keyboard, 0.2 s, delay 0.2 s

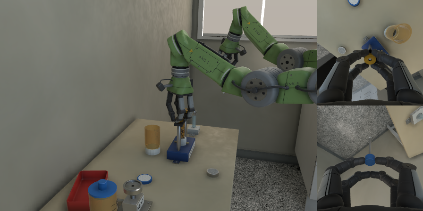R 302 269 1385, -20 94 28, -82 0 -57, 17, tips 19 -16 131, 18 17 131, -18 5 130, -18 -6 130. L 72 361 962, 0 100 0, -50 0 87, 5, tips 18 10 146, 18 -10 145, -18 -10 145, -18 9 145. Base. Camera 519, 0 31 95, 100 0 0

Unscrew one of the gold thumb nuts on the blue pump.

R> x15 L> s1 q24 x5 thumb 0 -2 -1 index 0 4 -2 middle 0 3 -3 ring 0 -4 -2
